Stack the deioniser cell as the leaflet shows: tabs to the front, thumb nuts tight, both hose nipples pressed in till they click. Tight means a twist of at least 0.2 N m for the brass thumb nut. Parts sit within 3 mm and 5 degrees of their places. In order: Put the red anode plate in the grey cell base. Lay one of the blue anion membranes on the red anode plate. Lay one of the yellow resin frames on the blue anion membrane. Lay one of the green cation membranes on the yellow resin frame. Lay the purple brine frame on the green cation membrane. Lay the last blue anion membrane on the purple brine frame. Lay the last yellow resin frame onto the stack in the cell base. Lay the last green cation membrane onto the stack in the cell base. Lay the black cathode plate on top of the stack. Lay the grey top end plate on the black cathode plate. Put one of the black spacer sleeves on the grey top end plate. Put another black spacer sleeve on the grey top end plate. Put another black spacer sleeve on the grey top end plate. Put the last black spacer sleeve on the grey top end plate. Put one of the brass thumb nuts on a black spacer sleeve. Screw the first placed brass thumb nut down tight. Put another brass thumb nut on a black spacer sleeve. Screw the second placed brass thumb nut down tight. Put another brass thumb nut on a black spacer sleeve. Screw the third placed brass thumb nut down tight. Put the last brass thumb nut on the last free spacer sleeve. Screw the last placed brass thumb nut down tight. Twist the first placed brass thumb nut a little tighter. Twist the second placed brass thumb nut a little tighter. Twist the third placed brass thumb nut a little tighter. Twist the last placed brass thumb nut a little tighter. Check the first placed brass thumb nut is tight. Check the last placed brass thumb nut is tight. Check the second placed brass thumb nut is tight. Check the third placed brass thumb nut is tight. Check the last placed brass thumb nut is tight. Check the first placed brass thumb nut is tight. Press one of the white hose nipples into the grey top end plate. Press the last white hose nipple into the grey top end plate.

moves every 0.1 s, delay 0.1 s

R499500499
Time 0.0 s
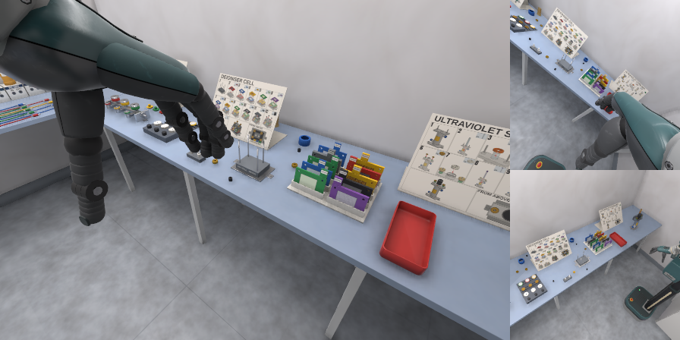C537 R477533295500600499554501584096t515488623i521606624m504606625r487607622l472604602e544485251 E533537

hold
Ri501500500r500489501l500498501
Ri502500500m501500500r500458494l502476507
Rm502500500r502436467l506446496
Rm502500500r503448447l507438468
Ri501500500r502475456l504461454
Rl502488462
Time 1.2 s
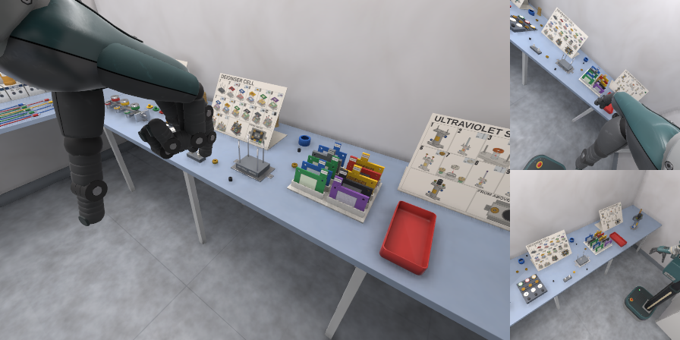C537 R477533295500600499554501584096t515488623i524605624m506606625r490540567l479539560e544485251 E533537

R499478498e500478500
R499473498e500476499
R499472499e500476499
R500474499e500477499
R500477499e500478500
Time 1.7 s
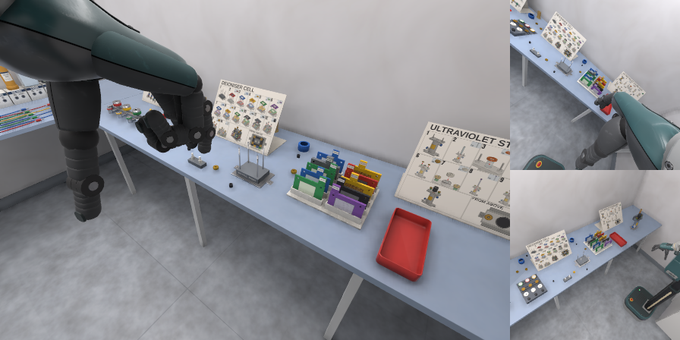C537 R477532295500600499554501584096t515488623i524605624m506606625r490540567l479539559e544483250 E533537

R499478499e500478500
R499478499e500478500
R499479499e500478500
R499478499e500478500
R499478499e500478500
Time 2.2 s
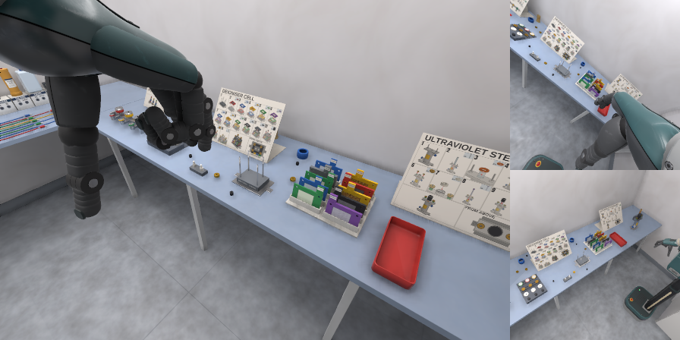C537 R478532295500600499554501584096t515488623i524605624m506606625r490540567l479539559e544483250 E533537

R499479499e500478500
R499479498e500478500
R499481498e501478501
R499486499e501481502
R499494499
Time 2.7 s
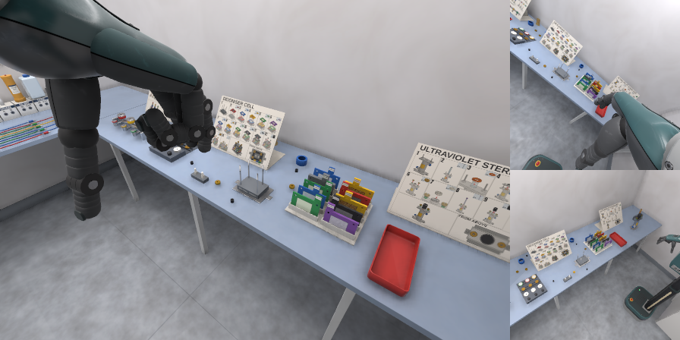C537 R477533295500600499554501584096t515488623i524605624m506606625r490540567l479539559e544484251 E533537

hold
hold
hold
hold
hold
B502500502
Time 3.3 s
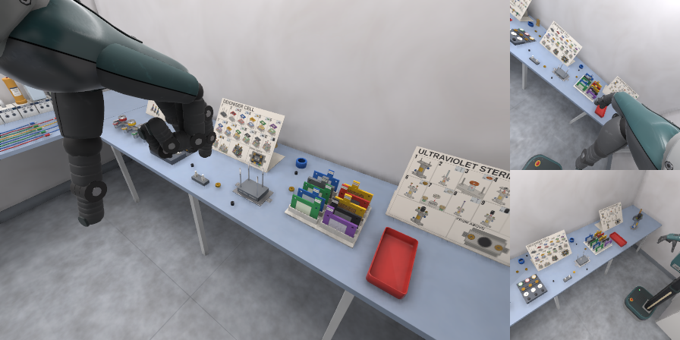C537 R477534295500600499554501584096t515488623i524605624m506606625r490540567l479539559e544485251 E533537

B506500508
B514500517
B522500527
R501500502 B530500536
B536501544
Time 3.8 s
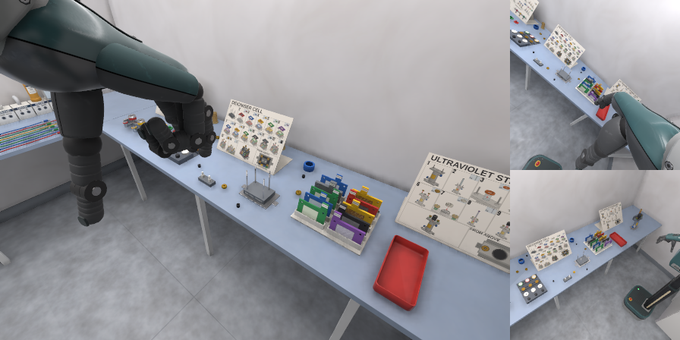C537 R477533295500600499554501584096t515488623i524605624m506606625r490540567l479539559e544485252 E533537

R501500502 B542501551
B548502558
B552502564
B556503568
B558503572
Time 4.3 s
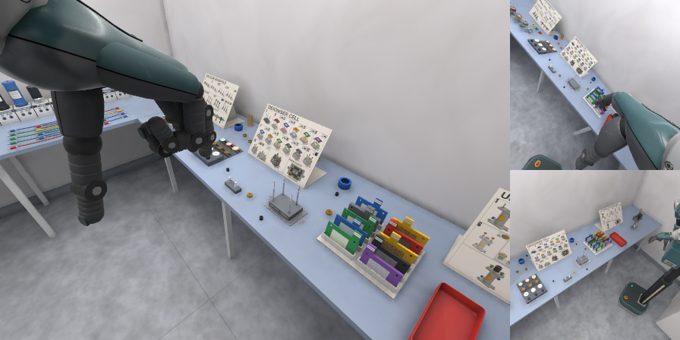C537 R477533295500600499554501584096t515488623i524605624m506606625r490540567l479539559e544485251 E533537

B561503574
B561503576
B561503575
B560503574
B558503571
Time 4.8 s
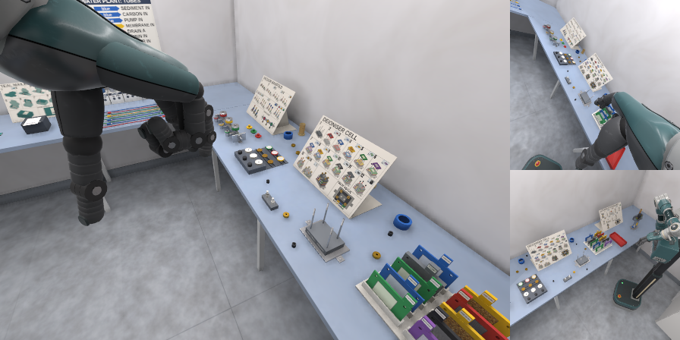C537 R477533295500600499554501584096t515488623i524605624m506606625r490540567l479539559e544485251 E533537

B555503567
B550503562
B546502556
B540501549
B534500541
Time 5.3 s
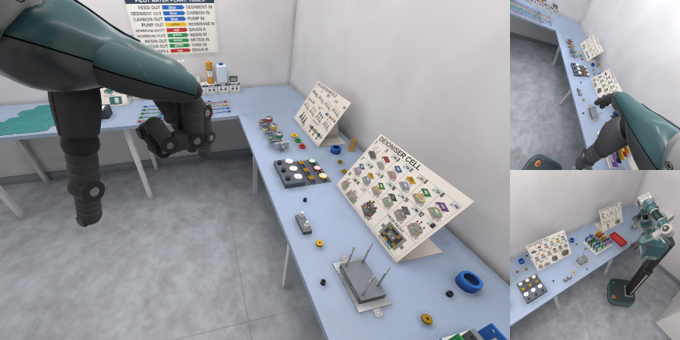C537 R477533294500600499554501584096t515488623i524605624m506606625r490540567l479539559e544484250 E533537

B526500532
B519500524
B511500514
hold
hold
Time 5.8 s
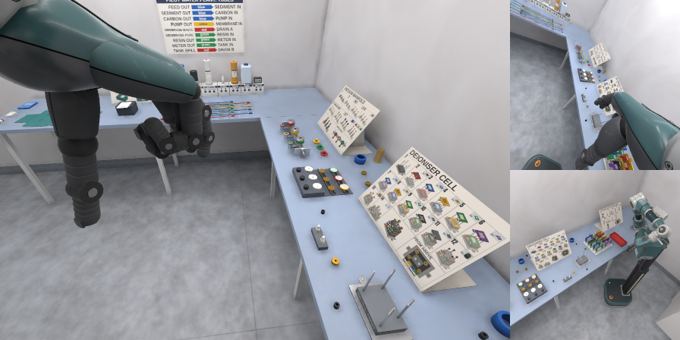C537 R477533294500600499554501584096t515488623i524605624m506606625r490540567l479539559e543484250 E533537

hold
hold
hold
hold
hold
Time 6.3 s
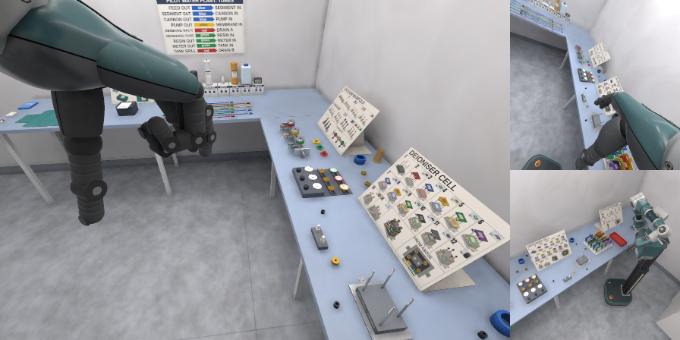C537 R477533295500600499554501584096t515488623i524605624m506606625r490540567l479539559e544485251 E533537

hold
hold
E489503
E465511
E431521
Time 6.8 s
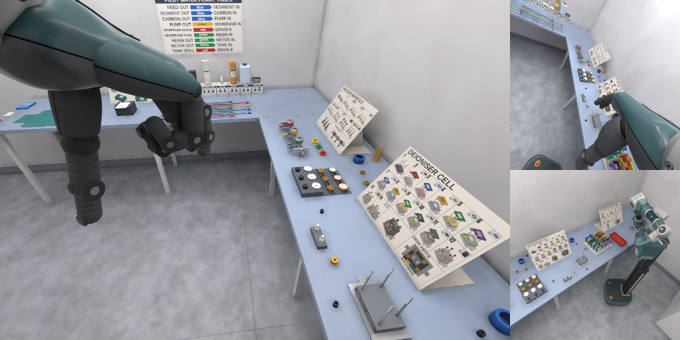C537 R475533294500600499551501586096t515488623i524605624m506606625r490540567l479539559e543484252 E531537

E396532
E369540
E354545
E353545
E367541
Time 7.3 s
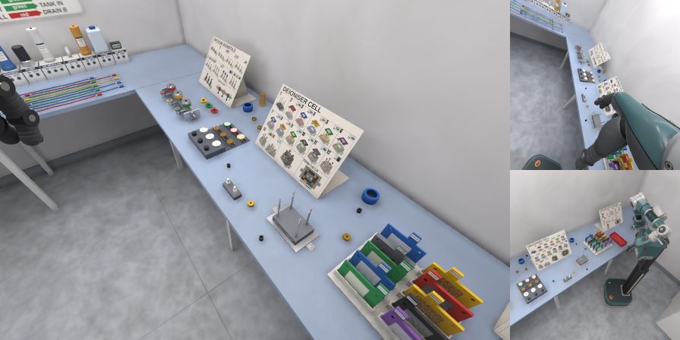C548 R443529269501600499491501600096t515488623i524605624m506606625r490540567l479539559e522481274 E495548

E394533
E431521
hold
hold
hold
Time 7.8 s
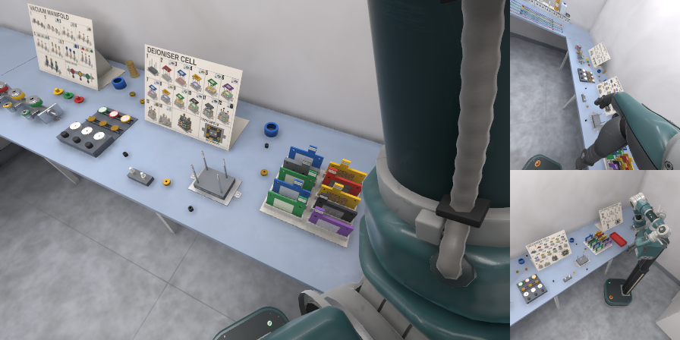C555 R433527246501600499455501589096t515488623i524605624m506606625r490540567l479539559e505479281 E473555

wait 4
R500500499
R499500500500498500500
R498500501499496501500
R496500502498494501500e504501508
R494500504497492501500e505502509
